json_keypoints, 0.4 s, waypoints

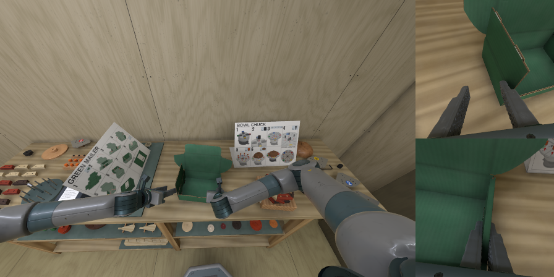R 514 -112 28, 63 -12 -77, -19 -98 -1, 9. L 519 154 80, 55 -42 -73, -38 -90 23, 55. Base. Camera 137 -7 772, 74 -8 -67, -10 -99 0
{"right": {"points": [438.0, -98.0, 119.8, 516.7, -97.8, 28.0, 511.1, -126.3, 27.8]}, "left": {"points": [453.8, 204.4, 166.8, 505.0, 120.5, 88.4, 533.5, 187.8, 71.0]}, "base": [0.0, 0.0, 0.000]}

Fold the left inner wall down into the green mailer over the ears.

{"right": {"points": [437.8, -98.2, 113.1, 515.5, -102.4, 21.2, 511.9, -122.1, 21.2]}, "left": {"points": [462.0, 174.9, 216.5, 521.0, 103.7, 131.2, 543.8, 174.9, 121.0]}, "base": [-0.1, 0.0, 0.000]}
